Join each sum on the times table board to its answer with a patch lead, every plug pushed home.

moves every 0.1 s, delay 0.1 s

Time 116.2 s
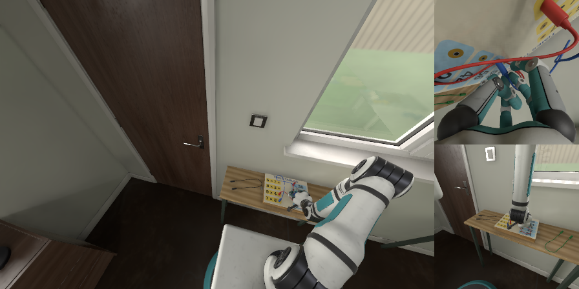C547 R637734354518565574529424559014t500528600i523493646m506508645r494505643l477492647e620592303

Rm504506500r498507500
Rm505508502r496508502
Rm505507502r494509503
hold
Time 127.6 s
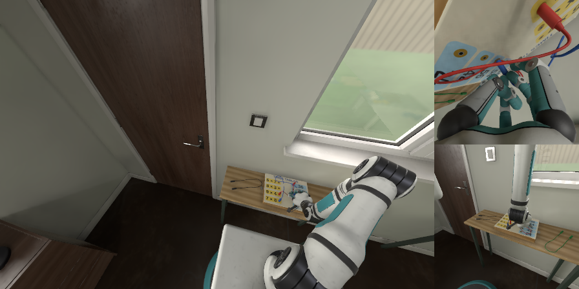C547 R636733353518565574529425559013t500528600i523493646m507502642r492502643l476492647e620591302

hold
R499498499
hold
Rm504506500r496506500
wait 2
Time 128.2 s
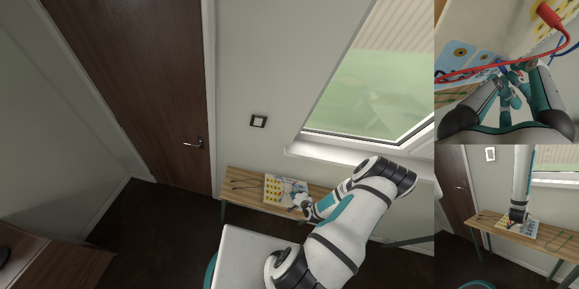C547 R636733353518565574529424559015t500528600i523493646m508504641r491504642l476492647e620591302

Rm503506500r497506500
Rm504510503r497509502
Rm505512504r496511503
Rm503509504r497509504
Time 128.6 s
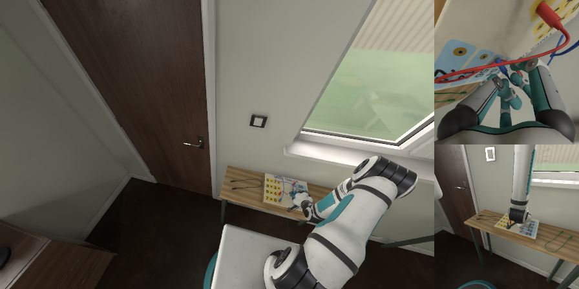C547 R636733353518565574529424559027t500528600i523493646m512513643r487513643l476492647e620591302

Rr499505503
hold
Rm500501501
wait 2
R500501500500498498500
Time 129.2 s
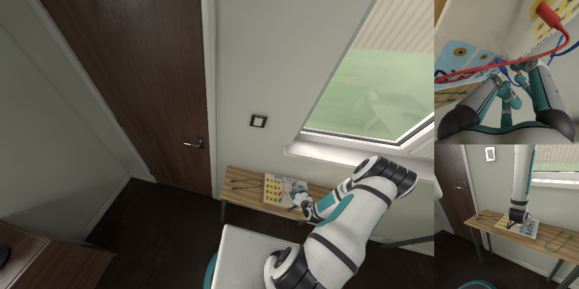C547 R636733353518565574529424559036t500528600i523493646m515520647r486520647l476492647e620591302

R500503501499497496500
R501504502499496495500
R500504502499496495500
R500504501499496495500
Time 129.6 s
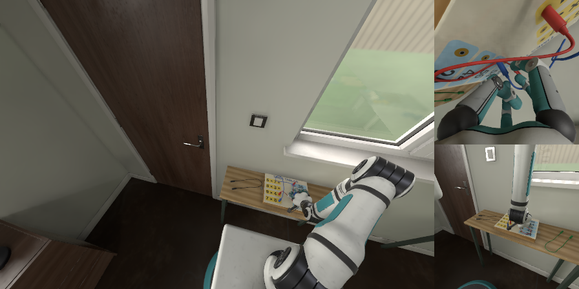C547 R636734354518564574521424561035t500528600i523493646m515520647r486520647l476492647e620593303

R500504501499496496500
hold
R500500499500499499500
hold
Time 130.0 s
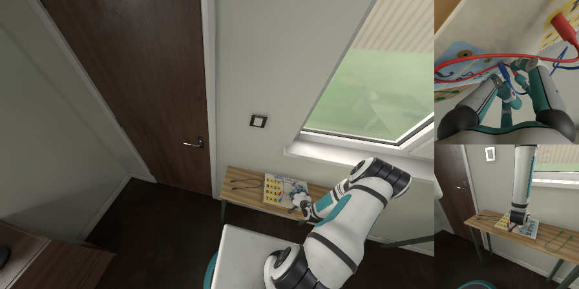C547 R636736354518565574515424563036t500528600i523493646m515520647r486520647l476492647e620594303

hold
Ri493502500l507502500
Ri492503499l509503498
Ri491503498l510503498
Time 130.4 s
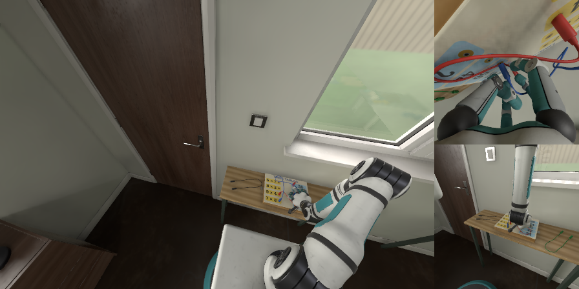C547 R637736354518564574515424563035t500528600i519494647m515520647r486520647l481494647e620594303

Ri489503496l511504496
Ri489503496l510504496
Ri490503495l511504495
Ri489503494l511503494
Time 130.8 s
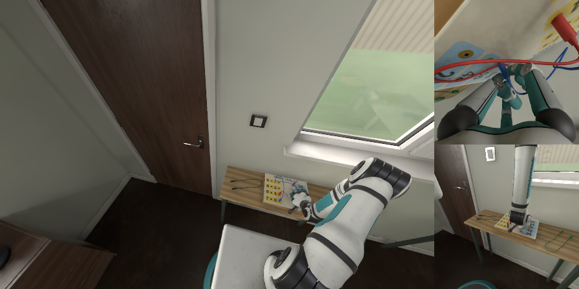C547 R636736354518565574515424563035t500528600i512496645m515520647r486520647l488497645e620594303

Rl512503494
hold
Rl511502494
hold
hold
